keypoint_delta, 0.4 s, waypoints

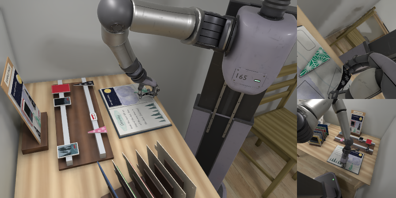R 57 591 795, 0 100 0, 92 0 40, 45, tips 13 10 105, 20 68 105, 5 68 105, -8 34 55. Base. Camera 623, 7 61 79, 99 -11 0

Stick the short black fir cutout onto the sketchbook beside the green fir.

R500507500503501501495501497t500500500m500500500r500500500
